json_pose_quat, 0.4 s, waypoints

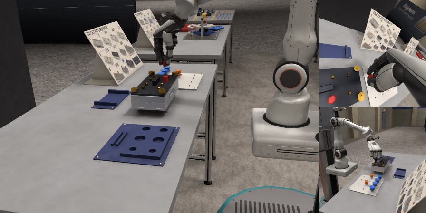R 563 -137 142, 0 -1 -100, 76 -65 1, 6, tips 21 51 176, 34 79 179, 8 79 177, -14 61 80, -31 59 72. Base. Camera 251 1203 468, 23 -90 -37, -97 -23 -4
{"arm": {"position": [0.563, -0.137, 0.142], "rotation": [0.007, 0.907, 0.420, -0.001], "gripper": 0.006, "thumb": [0.021, 0.051, 0.176], "index": [0.034, 0.079, 0.179], "middle": [0.008, 0.079, 0.177], "ring": [-0.014, 0.061, 0.080], "little": [-0.031, 0.059, 0.072]}, "base": [0.000, 0.000, 0.000]}

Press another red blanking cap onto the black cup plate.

{"arm": {"position": [0.586, -0.010, 0.143], "rotation": [0.000, 0.931, 0.365, -0.002], "gripper": 0.000, "thumb": [0.024, 0.068, 0.171], "index": [0.031, 0.069, 0.175], "middle": [0.008, 0.072, 0.174], "ring": [-0.014, 0.061, 0.079], "little": [-0.030, 0.059, 0.072]}}
